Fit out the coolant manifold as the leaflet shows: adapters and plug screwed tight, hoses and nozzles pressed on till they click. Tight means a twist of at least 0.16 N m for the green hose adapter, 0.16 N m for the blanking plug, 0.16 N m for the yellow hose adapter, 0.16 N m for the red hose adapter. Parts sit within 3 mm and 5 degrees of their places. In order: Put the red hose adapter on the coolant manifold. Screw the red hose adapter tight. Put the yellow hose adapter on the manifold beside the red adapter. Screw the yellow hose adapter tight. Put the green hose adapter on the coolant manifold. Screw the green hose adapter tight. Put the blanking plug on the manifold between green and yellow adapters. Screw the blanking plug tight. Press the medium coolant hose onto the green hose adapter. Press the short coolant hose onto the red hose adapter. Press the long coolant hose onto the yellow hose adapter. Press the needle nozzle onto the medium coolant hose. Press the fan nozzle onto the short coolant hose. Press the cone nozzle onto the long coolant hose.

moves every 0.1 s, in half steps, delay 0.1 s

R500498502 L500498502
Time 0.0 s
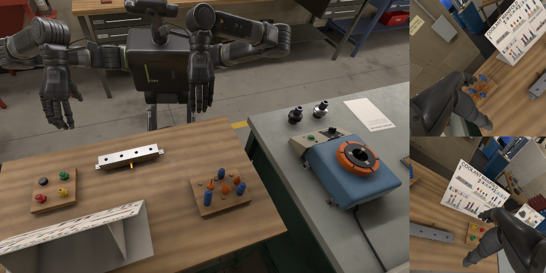C551 R409629373500600500506500400096t515488623i521606624m504606625r487607622l472604602e344617429 L501621387500600500494500600096t515512623i521394624m504394625r487393622l472396602e571598436

R500492504 L500494504
R500482506e504498494 L502482506e499502488
R502466506498500500500e506488492 L502468508498500500500e497496482
R502454506e506476494 L500454506e495484482
R502446506e508466496 L500446506e491474486
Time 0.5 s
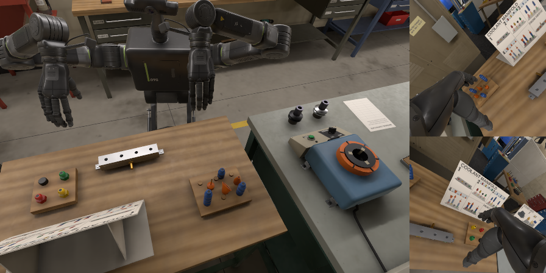C551 R409625374500600500506500400096t515488623i521606624m504606625r487607622l472604602e345616428 L501618387500600500494500600096t515512623i521394624m504394625r487393622l472396602e571597435

R500440504e510460495 L500440504e489470489
R500442502e510458497 L500442502e489468491
R500448500e506458502 L502448500e494466494
R502450502e506458502 L502450500e494464498
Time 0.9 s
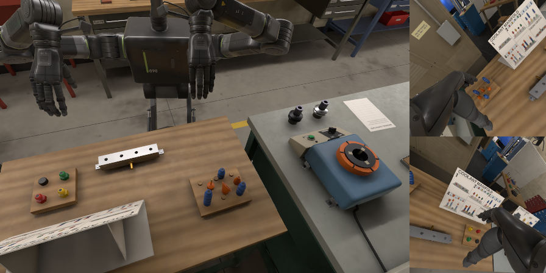C551 R409614374500600500506500400096t515488623i521606624m504606625r487607622l472604602e347608427 L501607388500600499494501600096t515512623i521394624m504394625r487393622l472396602e569592432

R502454502e504460504 L500456502e496466498
R502454502e504458504 L500454502e494466498
R500458500e504462504 L502458502e496470498
R500460502e504466502 L502460502e496472496
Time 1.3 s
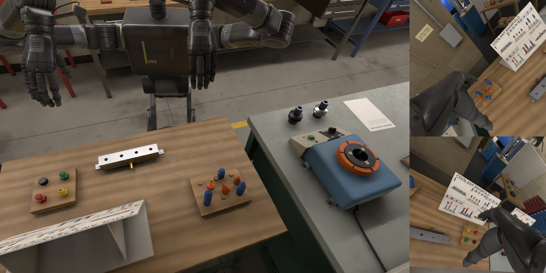C551 R409605374500600500506500400096t515488623i521606624m504606625r487607622l472604602e348600428 L501597388500600499494501600096t515512623i521394624m504394625r487393622l472396602e568585432

R502458502e504464500 L502460500e496470496
R502454500e504460500 L500454500e494466494
R502452500e504456500 L500452500e494466494
R502452500e504458500 L500454502e494468492
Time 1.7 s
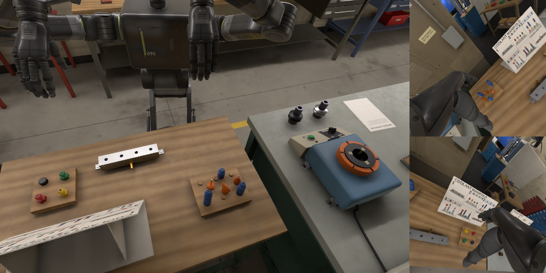C551 R409597374500600500506500400096t515488623i521606624m504606625r487607622l472604602e349593428 L501589388500600500494500600096t515512623i521394624m504394625r487393622l472396602e567579431

R502454500e504460500 L502454500e493470490
R500460500e502462500 L502460500e493474488
R500470502e500472500 L502470500e495482488
R500482502e502486498 L500484502e493498486
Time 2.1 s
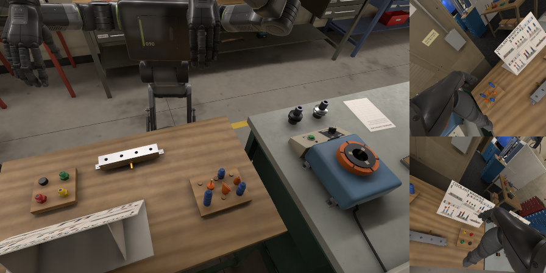C551 R409589373500600500506500400096t515488623i521606624m504606625r487607622l472604602e349585428 L501581387500600499494500600096t515512623i521394624m504394625r487393622l472396602e565573430

Le491506488
hold
R502496504500500500500
L502496504
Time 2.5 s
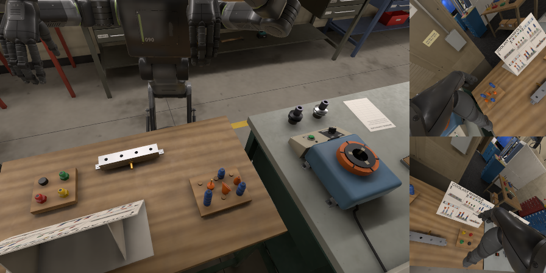C551 R409587373500600500506500400096t515488623i521606624m504606625r487607622l472604602e349583428 L501579387500600500494500600096t515512623i521394624m504394625r487393622l472396602e565573428

R502496504
E499503
E495521
E488551
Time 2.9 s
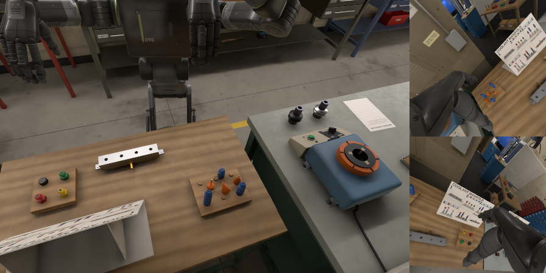C551 R409587373500600500506500400096t515488623i521606624m504606625r487607622l472604602e349583427 L501579387500600499494501600096t515512623i521394624m504394625r487393622l472396602e565573428

E481580
E477595
E479586
E486559
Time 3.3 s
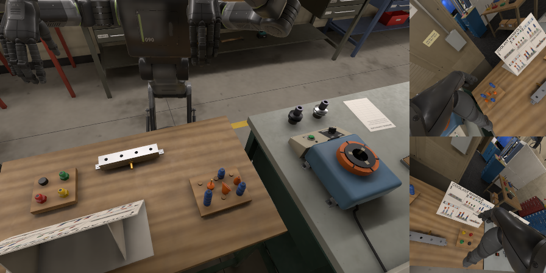C551 R409587373500600500506500400096t515488623i521606624m504606625r487607622l472604602e349583427 L501579387500600500494500600096t515512623i521394624m504394625r487393622l472396602e565573428

hold
hold
hold
hold
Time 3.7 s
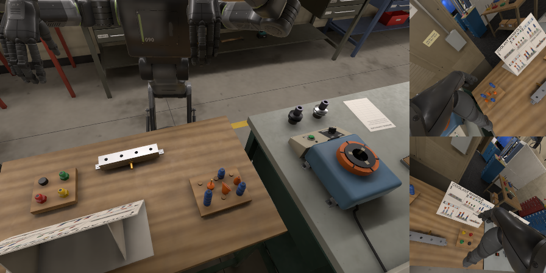C551 R409587373500600500506500400096t515488623i521606624m504606625r487607622l472604602e349583427 L501579387500600500494500600096t515512623i521394624m504394625r487393622l472396602e565573428

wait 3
Rr500499500
Ri501500500m501500500r500480501l501492504
Ri502500500m502500500r501448487l503463506
Rr502437457l507439486
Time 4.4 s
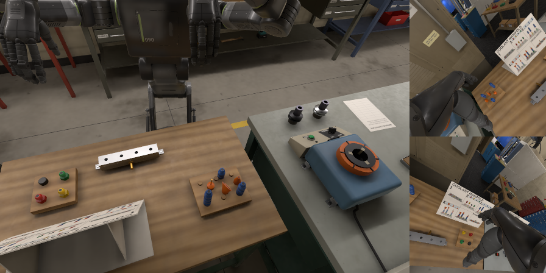C551 R409587373500600500506500400096t515488623i522605624m504606625r487595623l472600605e349583427 L501579387500600500494500600096t515512623i521394624m504394625r487393622l472396602e565573428

Ri502500500r502457447l506446461
Rr502485460l505472455
Rr501498486l501496473
Rr500500498l500500491
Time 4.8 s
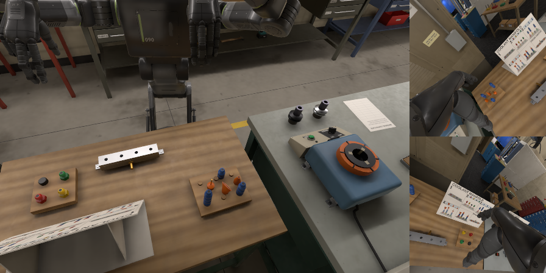C551 R409587373500600500506500400096t515488623i524605624m506606625r490540570l479538567e349583427 L501579387500600500494500600096t515512623i521394624m504394625r487393622l472396602e565573428

R500498502t500502501i500494501m500497500r500500497l500501495
R493498493500502500500t500508501i500489501m500492500l500500496 L505500505
R480498479500506500500t500511501i500486501m500488500 L511502506e515494514
R462498456500510500500t500512501i500488500m500488500 L520506511e526492524
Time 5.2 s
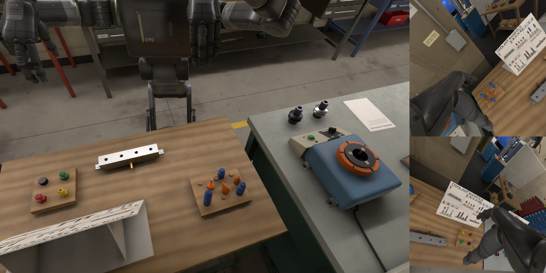C551 R408587372500600500505500400091t515493624i524597626m506601625r490540566l479539560e349583427 L501579387500600500494500600096t515512623i521394624m504394625r487393622l472396602e565573428

R445498436500516500500t500512500i500489500m500488500 L527508514e534488533
R432498422500518500500t500512500i500489500m500488500 L538514518e541492540
R427498415500520500500t500512500i500489500m501488500 L546518521e549496549
R426504413498520500500t500512500i500489500m501488500 L555522525e554504554
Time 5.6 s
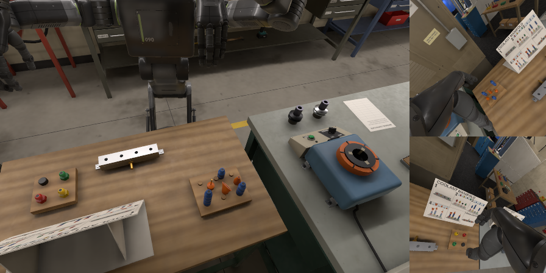C551 R397587359501600501495501400061t515508624i524582626m506585625r490540566l479539560e350583427 L507582389500600499494501600096t515512623i521394624m504394625r487393622l472396602e571571434

R429516417498522502500t500511500i500495500m500490500 L557524527e553516552
R435540426498522502500t500503500i500496500m500495500 L559524526502500500500e550526546
R445566436498522502500t500502500m500497500 L559526526502500500500e548534545
R455588449498520500500i500497500 L559526526e545532547
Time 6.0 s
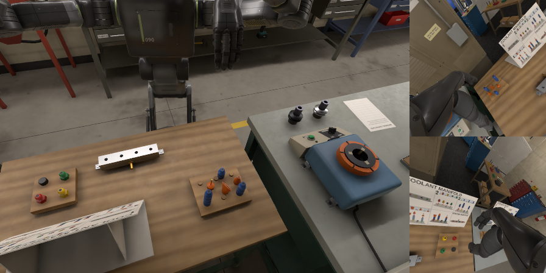C551 R383592342500600501480501402042t515518625i524574626m506575625r490540566l479539560e353584424 L518587394500600500494500600096t515512623i521394624m504394625r487393622l472396602e581574444

R463602460498520500500t500509499i499495499m500495499r500501498l500500498 L557524527
R470610469498522500500t500501500i500500499m500499500r500501500l501500500 L557524527
R478612475498522500500t500501500i500502500 L557524527
R483616481498522500500r500500501l500500501 L559526526
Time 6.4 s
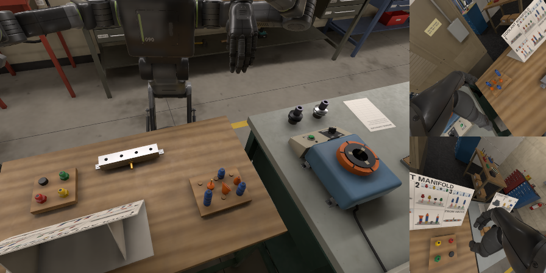C551 R376613334500600501467501406035t515522624i523571625m506572625r490540565l479539559e352592423 L529592399500600500494500600096t515512623i521394624m504394625r487393622l472396602e589580454

R485614484498522500500m500501500 L559526526
R488618488500520500500 L559526526
R490616491500520500500 L557524527
R493620495500522500500 L555522525
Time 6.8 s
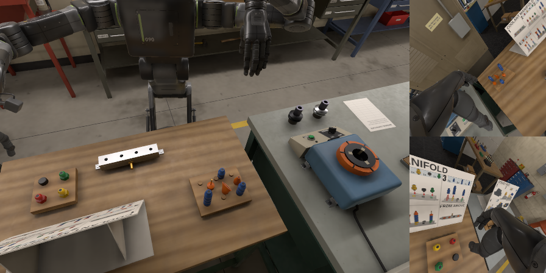C551 R373636330500600501454501411038t515521624i524573625m507573625r490540566l478539560e351601423 L541598404500600500494500600096t515512623i521394624m504394625r487393622l472396602e596587466

R493618495498522500500 L551522524
R495616497500520500500 L544518521
R496614499500520500500 L538516518
R498598500500518500500 L529512515
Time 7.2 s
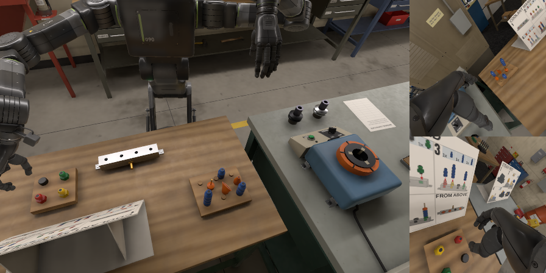C551 R372659329501600501441501419038t515521624i524573625m507573625r490540566l478539560e353610422 L550602408500600500494500600096t515512623i521394624m504394625r487393622l472396602e599593478

R498578500498514502500 L522510510
R500562500498512500500 L515506508
R498558502500510500500 L511504506
R498546500500508500500
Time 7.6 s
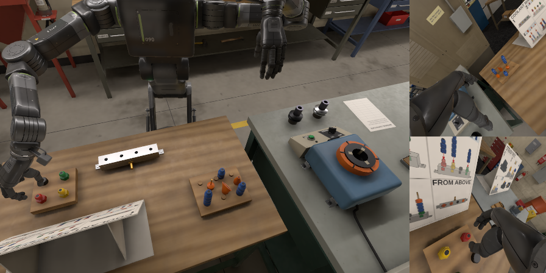C551 R372675329500600500433500425038t515521624i524573625m507573625r490540566l478539560e357617421 L555604410500600500494500600096t515512623i521394624m504394625r487393622l472396602e600595484

R498532500500506500500
R500516502 L500498502
hold
hold
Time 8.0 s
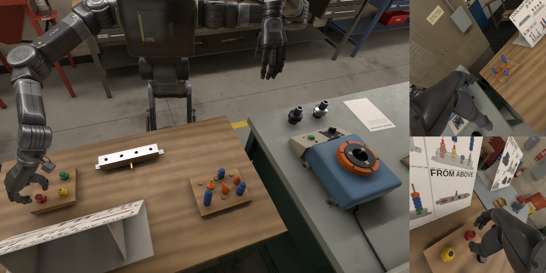C551 R372681329500600501431501428038t515521624i524573625m507573625r490540566l478539560e359620420 L555604410500600500494500600096t515512623i521394624m504394625r487393622l472396602e600595485

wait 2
L498498502
R498496500 L496496503
hold
L498496502
R498496502
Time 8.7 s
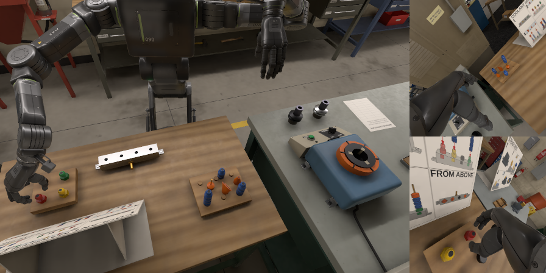C551 R372681329500600501431501427038t515521624i524573625m507573625r490540566l478539560e359620420 L555604411500600500494500600096t515512623i521394624m504394625r487393622l472396602e600595485

hold
hold
R498504500
R498508498498498500500
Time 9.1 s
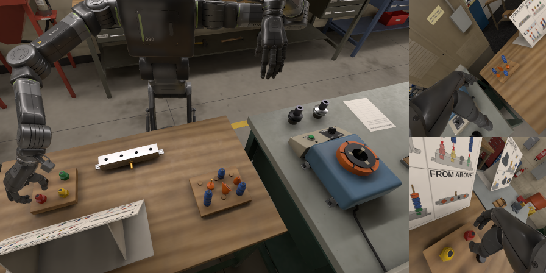C551 R372681329500600501431501427038t515521624i524573625m507573625r490540566l478539560e359620420 L555604411500600500494500600096t515512623i521394624m504394625r487393622l472396602e600595485

R496518499
R496522501 L498498502
R498528500
R500528500
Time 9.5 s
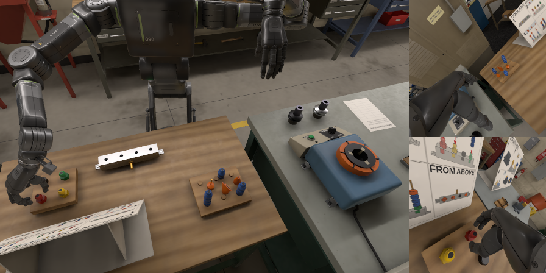C551 R371685329500600500432500427038t515521624i524573625m507573625r490540566l478539560e359621420 L555604411500600500494500600096t515512623i521394624m504394625r487393622l472396602e600595485

R498524502
R498516502
R500508502
R500504502
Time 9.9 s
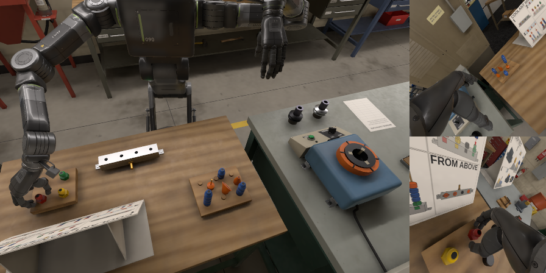C551 R371689329500600500432500427038t515521624i524573625m507573625r490540566l478539560e360623420 L555604411500600500494500600096t515512623i521394624m504394625r487393622l472396602e600595485

hold
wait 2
Rt500506500i500494500m500495500
Rt500511500i500489500m500489500
Rt500511498i500495499m500495499r500500499l500500499
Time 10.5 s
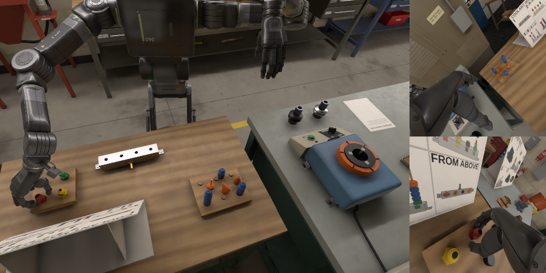C551 R371690329500600500432500427036t515522624i524572625m507572625r490540566l478539560e360623420 L555604411500600500494500600096t515512623i521394624m504394625r487393622l472396602e600595485

Rt500501500i500499500m500499500r499500500l501500500
Rt500506499i499495499m500497499
Rt502521493i498486496m499488496r500500498l500500498
R498498500t504536484i497479493m499481492r500500497l500500497
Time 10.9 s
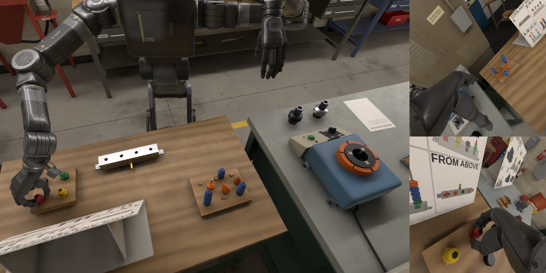C551 R371690329500600500432500427024t515528624i524567625m507567625r490540566l479539560e360623420 L555604411500600500494500600096t515512623i521394624m504394625r487393622l472396602e600595485

Rt505539481i497479492m499481491l501500497
R498496500t504536484m499484493r500500497l501501497
R500492502t503528489i498483495m499487495r500500497
R498486502t502520493i499487496m500491496l500500498
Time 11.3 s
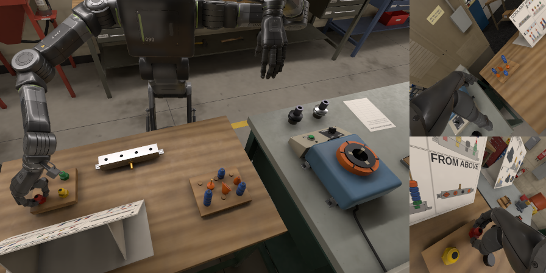C551 R371690329500600500432500427019t515531624i523565625m506563624r490540563l479539556e360623420 L555604411500600500494500600096t515512623i521394624m504394625r487393622l472396602e600595485

R498480502t501518494i499489497m501493497r500501497l500500498
R500472502500494500500t501515495i499490497m500494498l500501498
R505462503500486500500t500513496i498491497m500495498r500501497l500501498
R514454510500478500500t500512496l500501498
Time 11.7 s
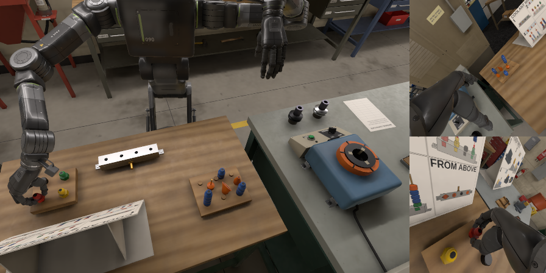C551 R371686329500600500433500426020t516530624i524565625m506564625r490541559l478540554e359622420 L555604411500600500494500600096t515512623i521394624m504394625r487393622l472396602e600595485

R530450519500472500500i499491498r500501498l500501498
R546454531500466500500t501515496i499491498m500494498
R562460540500460500500t501518495i499490497m500493497r500501499
R570472545500458500500t501520494i498489497m500492497r500501499
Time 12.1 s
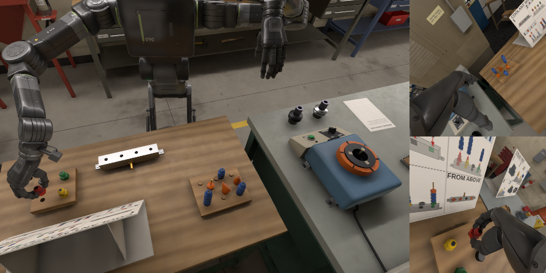C551 R377677332500600500447499415020t515529624i524565625m506564625r490542557l478542551e354618423 L555604411500600500494500600096t515512623i521394624m504394625r487393622l472396602e600595485

R575480546500458500500t501521493i498488496m499491496
R575488546502458500500t502523492i498487496m499490496
R575492548502458500500t502520493i498488496m499491496
R575496548502458498500t502522493i498487496
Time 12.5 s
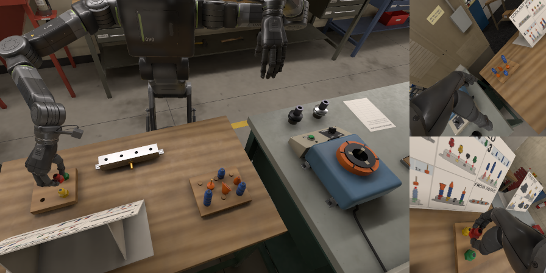C551 R391673341499600499473499404019t515530624i524565625m506563624r490543556l478542551e349616427 L555604411500600500494500600096t515512623i521394624m504394625r487393622l472396602e600595485

R577498548500458498500t502519494i498488496m500492497
R575500548500458498500t501515495i498491497m500495498
R575500548500458500500
R575498548502458500500t501514496
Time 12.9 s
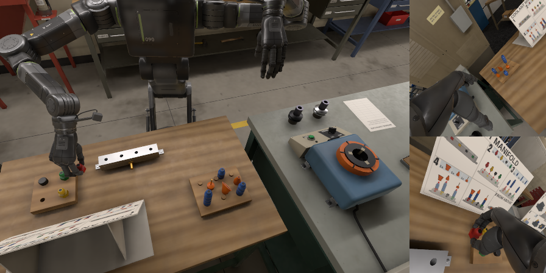C551 R406673351500600499501499400020t515529624i524565625m506563624r490543556l478542551e347616429 L555604411500600500494500600096t515512623i521394624m504394625r487393622l472396602e600595485

R577498546502458500500t501515495
R577498546502458500500t501517495i499489497m500493498
R575500546500458498500t501518495
R575498546500458498500
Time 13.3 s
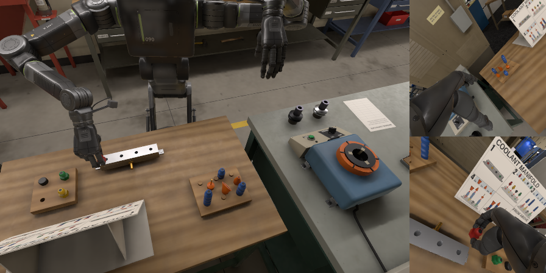C551 R421673360499600500530500405020t515529624i523565625m506563624r490543556l478542551e348617428 L555604411500600500494500600096t515512623i521394624m504394625r487393622l472396602e600595485

R575498548500456500500
R577498548502458500500
R577500548502458500500t501516495i498490497m500494497
R575504546500458500500t501515495
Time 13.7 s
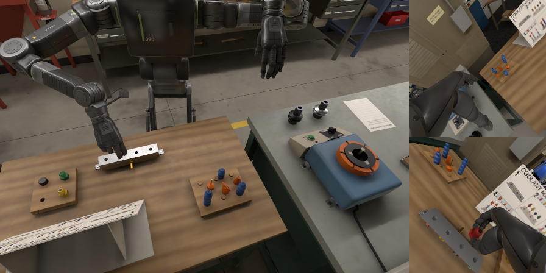C551 R436673369499600500556500417020t515530624i524565625m506563625r490543556l478542551e352617425 L555604411500600500494500600096t515512623i521394624m504394625r487393622l472396602e600595485

R573506546500458498500t501514496
R568512543500460498500i499491497m500495498
R559522539500464500500t501515495i499490497m500494498
R545528529500470500500
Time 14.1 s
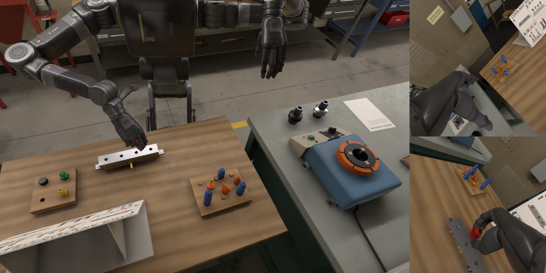C551 R450674378500600500577500436020t515529624i523565625m506563624r490543556l478542551e357619421 L555604411500600500494500600096t515512623i521394624m504394625r487393622l472396602e600595485

R527530518502478500500
R512524508502486498500t501517495
R501516504500492498500t501518495i498489497m500493497
hold
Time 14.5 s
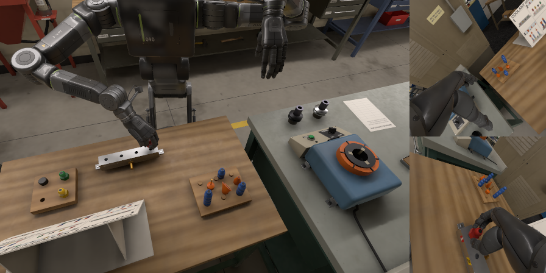C551 R457680383499600500586501450020t515529624i524565625m506563625r490543556l478542551e362622418 L555604411500600500494500600096t515512623i521394624m504394625r487393622l472396602e600595485

R496502501500498500500
hold
R500498500
Rt501516495i499490497m500494498
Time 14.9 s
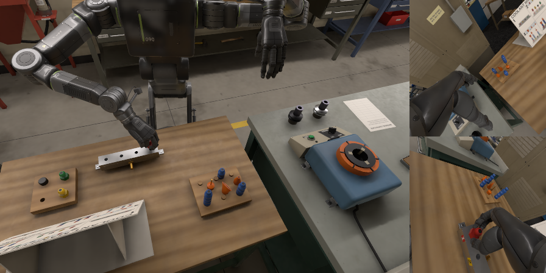C551 R457681383500600500587500451020t515529624i524565625m506563624r490543556l478542551e362622418 L555604411500600500494500600096t515512623i521394624m504394625r487393622l472396602e600595485

R498498500
R498500498t501515496
R498504498
R500508498
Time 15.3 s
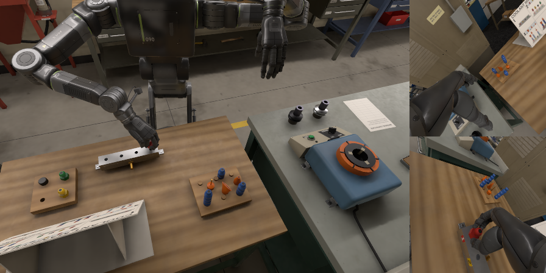C551 R457681383500600500587500451020t515529624i524565625m506563625r490543556l478542551e362622418 L555604411500600500494500600096t515512623i521394624m504394625r487393622l472396602e600595485

R498512500i498491497m500495498
R498512500
R498512502
hold
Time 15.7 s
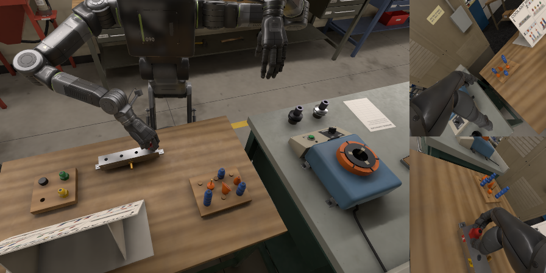C551 R457683382500600500587500451020t515529624i524565625m506563625r490543556l478542551e362623418 L555604411500600500494500600096t515512623i521394624m504394625r487393622l472396602e600595485

hold
Rt502517495i499489497m500492497
R498498502t502515495i499490497m500493497
Rt502517495i498489497m500492497
R498498502500506500500t503521493i498487496m500491496
R498498502500520500500t503522492m500490496
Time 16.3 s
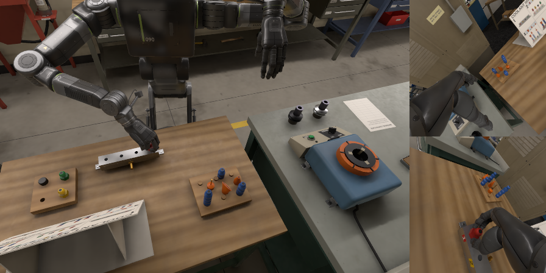C551 R457684382500600500587500451020t514529624i524565625m506564625r490543556l478542551e362624418 L555604411500600500494500600096t515512623i521394624m504394625r487393622l472396602e600595485

R499500504500546500500e505532507
R499500506500578500500
R501498506500604500500
R501498504500618500500
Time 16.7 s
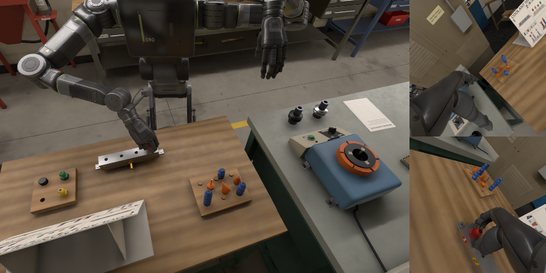C551 R457684382500600500571500429019t514530624i524565625m506564625r490543556l478542551e363629419 L555604411500600500494500600096t515512623i521394624m504394625r487393622l472396602e600596485

R503498504500622500500
R503498504500624500500t504520493e603526464
R505500503500622500500e611486449
R505500503500624502500e614458442
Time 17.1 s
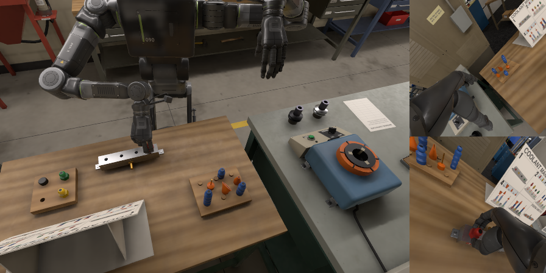C551 R457684383501600501498501400019t514530624i524565625m506564625r490543556l478542551e378638416 L555604411500600500494500600096t515512623i521394624m504394625r487393622l472396602e600595485

R504498501500622502500e613452450
R504498501500624502500e608442457
R504498499500622502500e598430465
R502498500500624500500e587434473
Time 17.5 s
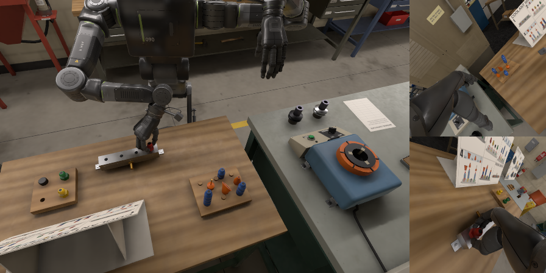C551 R458685383500600500425500434019t514530624i524565625m506564625r490543556l478542551e399629407 L555604411500600500494500600096t515512623i521394624m504394625r487393622l472396602e600595485

R502498498500624500500e571452486
R502498498500624500500e556470495
R500498498502624500500e544464495
R499498496500624498500e529456493
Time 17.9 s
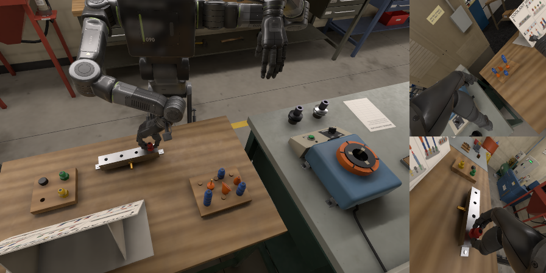C551 R458685383499600499401499510019t514530624i524565625m506564625r490543556l478542551e413620404 L555604411500600500494500600096t515512623i521394624m504394625r487393622l472396602e600595485

R499498496500624498500t503520494m500491497e511470494
R499498496500624498500
R497498496500622498500
R495498497500624498500
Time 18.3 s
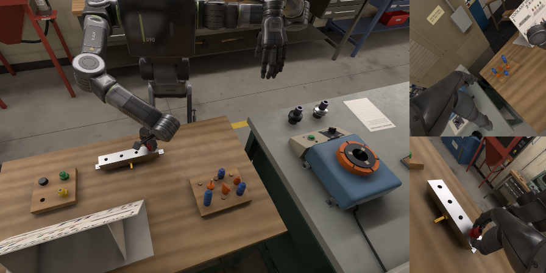C551 R458685382499600500440500580019t515530624i524565625m507564625r490543556l478542551e415615403 L555604411500600500494500600096t515512623i521394624m504394625r487393622l472396602e600595484

R495498497500624498500t503518494m499492496
R494498499500624498500
R494498499500622498500m499492497
R494498501500624498500
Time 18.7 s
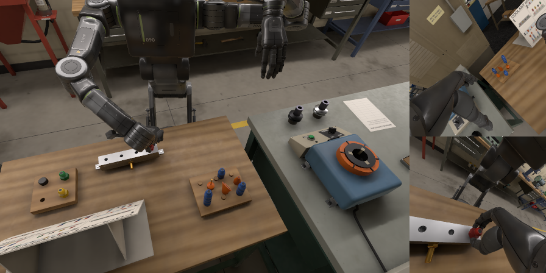C551 R458685382499600500519500598019t516530624i524565625m506563624r490543556l478542551e400618403 L555604411500600500494500600096t515512623i521394624m504394625r487393622l472396602e600595484

R494498501500624498500t503519494m500492497
R494498503500624498500
R494498503500612498500e403494541
R494498503500590498500
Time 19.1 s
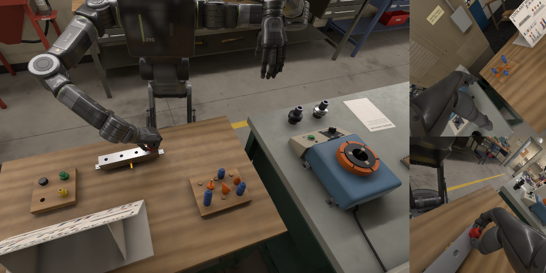C551 R458685382499600500585501553019t516530624i524565625m506563624r490543556l478542551e378619409 L555604411500600500494500600096t515512623i521394624m504394625r487393622l472396602e600595485

R497498505500558498500 L498498502
R497498505500530498500
hold
hold
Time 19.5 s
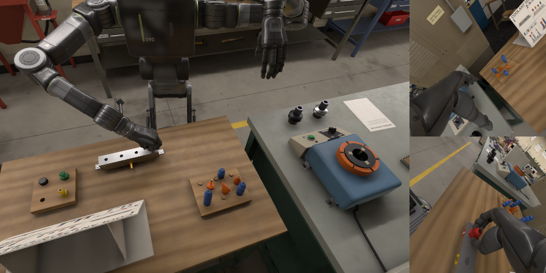C551 R457685382500600500599500510019t515529624i524565625m506563625r490543556l478542551e368617413 L555604411500600500494500600096t515512623i521394624m504394625r487393622l472396602e600595485

hold
R499498504498498500500t502512497i498493498m500496498
R501498504t500502500i500499500m500499500
R501498504498496500500t500499500i500501500m500501500
R500498502500496500500t500499500i500502500m500502500
